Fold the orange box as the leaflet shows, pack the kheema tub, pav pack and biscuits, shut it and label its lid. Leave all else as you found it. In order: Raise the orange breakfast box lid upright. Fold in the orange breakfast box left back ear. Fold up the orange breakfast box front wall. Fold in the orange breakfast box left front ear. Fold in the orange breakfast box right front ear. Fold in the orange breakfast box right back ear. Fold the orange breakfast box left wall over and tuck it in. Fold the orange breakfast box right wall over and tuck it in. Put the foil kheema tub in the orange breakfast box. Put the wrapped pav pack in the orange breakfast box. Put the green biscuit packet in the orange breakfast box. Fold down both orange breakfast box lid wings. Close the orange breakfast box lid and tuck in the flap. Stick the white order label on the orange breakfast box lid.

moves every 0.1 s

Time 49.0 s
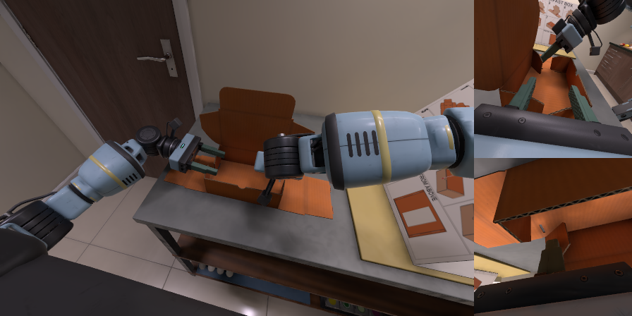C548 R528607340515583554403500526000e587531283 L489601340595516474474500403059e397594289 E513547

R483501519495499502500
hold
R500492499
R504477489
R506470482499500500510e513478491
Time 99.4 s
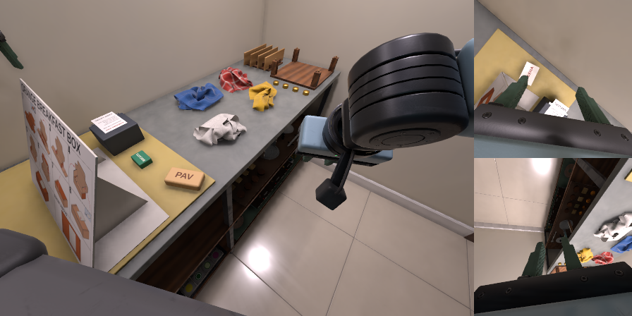C548 R540568315511587549403500523030e604502261 L346556374475595520521485597085e378529293 E513547

L500544488493500491500
L502543483492500490500
L503543483492500489500e493513496
L503543483491500489500
L503542484492500490500
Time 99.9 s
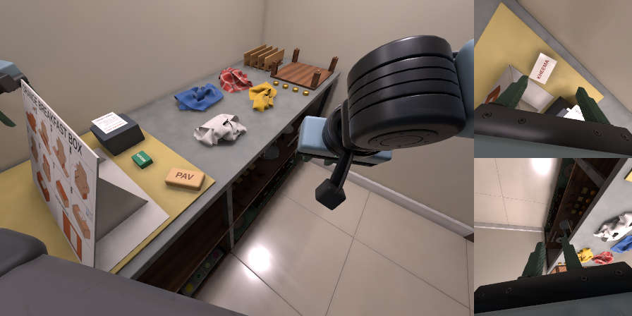C548 R540569315511587549403500523030e604502262 L347580366493600505519496598085e375538291 E513547

L503539489495500493500
L501533494498500497500
L500519497499500499500
L500506499
hold
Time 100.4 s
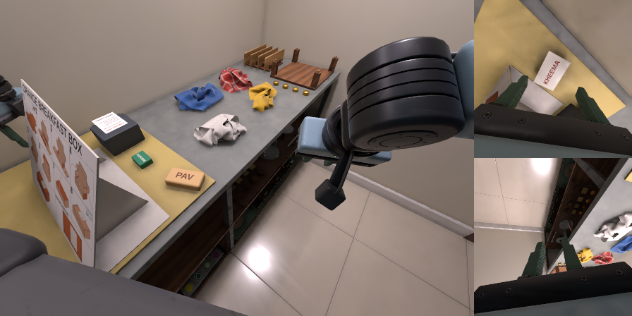C548 R540569315511587549403500523030e604502262 L347594363500600500519500598085e374544290 E513547

hold
L500511500500501500500
L500523499
L499528498500501500500
L499526498500501500500
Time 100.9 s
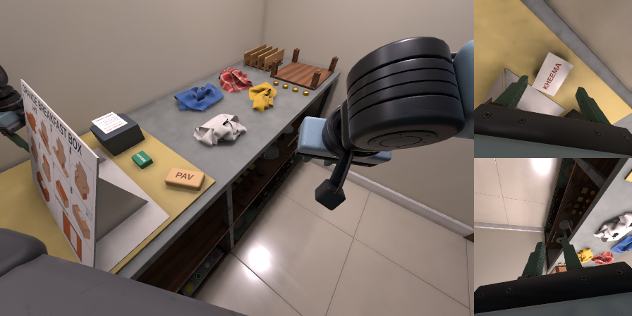C548 R540569315511587549403500523030e604502262 L347602362500600500520500598085e373547289 E513547

L500524498
L500522499500500500497
L500519500
L501515501500500500497
L501508501
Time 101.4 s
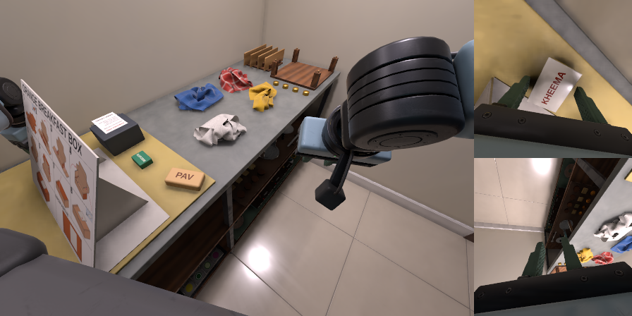C548 R540569315511587549403500523030e604502262 L347614362500600500520500598080e374552289 E513547

L500502500500500500497
hold
L500500500500500500497
L500500500
L500500500500500500497
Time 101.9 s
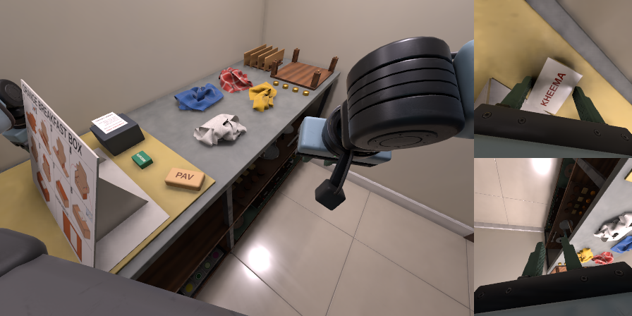C548 R540569315511587549403500523030e604502262 L347614362500600500521500598074e374552290 E513547

hold
L500500500500500500497
hold
L500500500500500500497
hold
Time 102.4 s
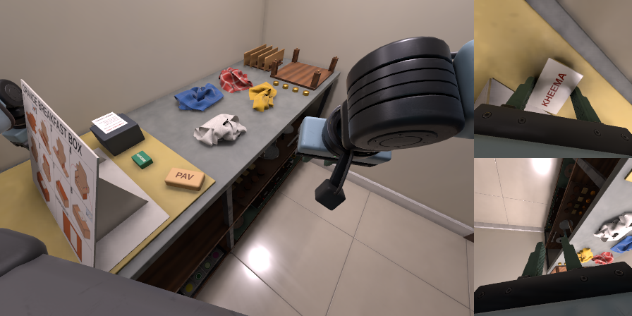C548 R540569315511587549403500523030e604502262 L347614362500600500521500598065e374552290 E513547

L500500500500500500497
hold
L500500500500500500497
hold
hold
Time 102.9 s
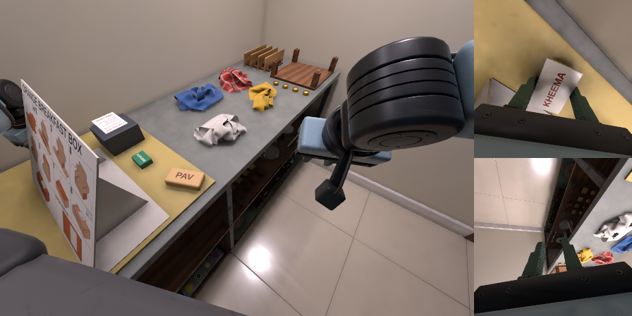C548 R540569315511587549403500523030e604502262 L347614362500600500521500598061e374552290 E513547

L500500500500500500497
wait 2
L500490500
L500479500
L500469500500500500497e497485497
L500465499
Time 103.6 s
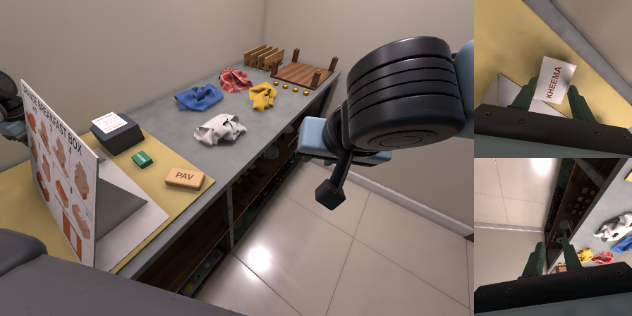C548 R540569315511587549403500523030e604502262 L347606362500600500521500598055e373548289 E513547

L500469499500500500497
L500484500
L500497501500500500497
L500501501
L500500500500500500497
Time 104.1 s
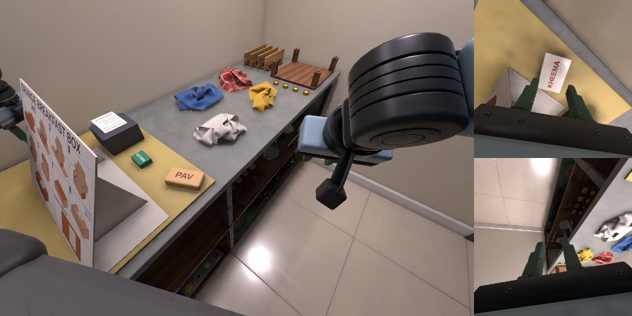C548 R540568315511587549403500523030e604502261 L347597362500600500521500598049e373545288 E513547

hold
L500500499500500500497
hold
L500500500500500500497
hold
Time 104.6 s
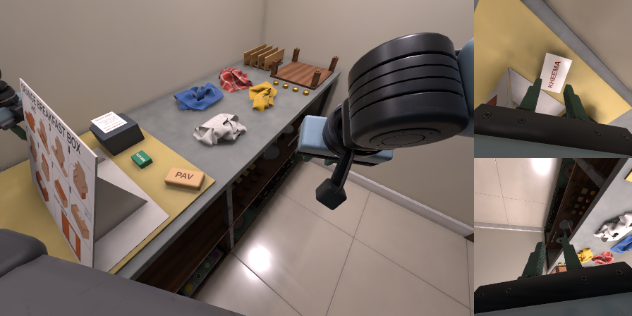C548 R540568315511587549403500523030e604502261 L347597361500600500521500598040e372545288 E513547

L500500500500500500497
hold
L500500500500500500497
hold
L500500500500500500497
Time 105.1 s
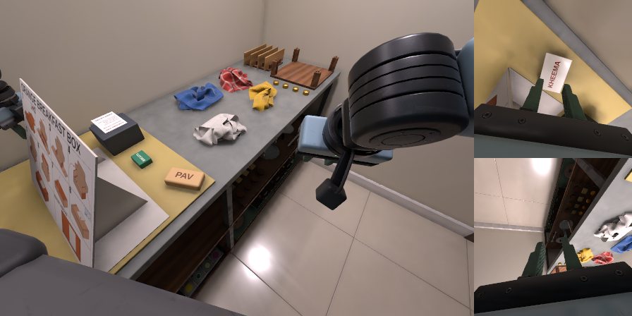C548 R540568315511587549403500523030e604502261 L347597361500600500521500598034e372545288 E513547

hold
L500500500500500500497
hold
L500500500500500500497
hold
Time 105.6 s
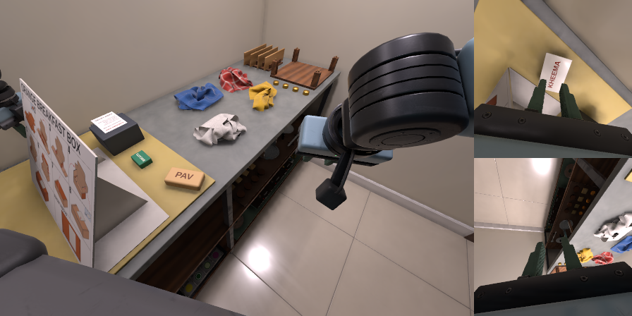C548 R540568315511587549403500523030e604502261 L347597361500600500521500598025e372545288 E513547

L500500500500500500497
hold
L500500500500500500497
hold
L500500500500500500497
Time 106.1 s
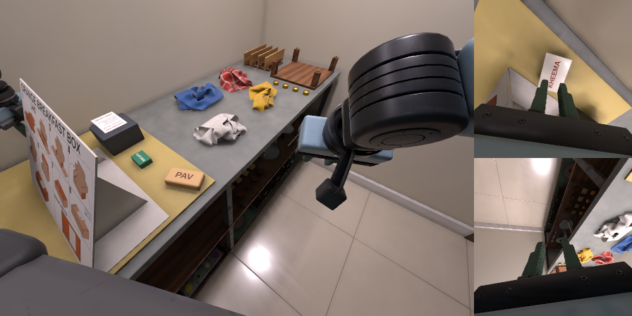C548 R540568315511587549403500523030e604502261 L347597361500600500521500598019e372545288 E513547

hold
L500500500500500500497
hold
L500500500500500500497
hold
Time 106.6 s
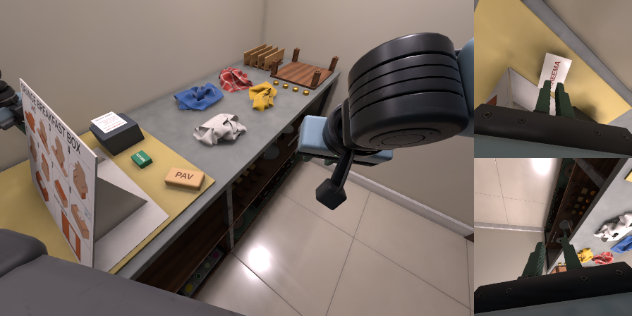C548 R540568315511587549403500523030e604502261 L347597361500600500521500598010e372545288 E513547

L500500500500500500497
hold
L500501500500500500540
L500504500500501500540
L500507501500502500540
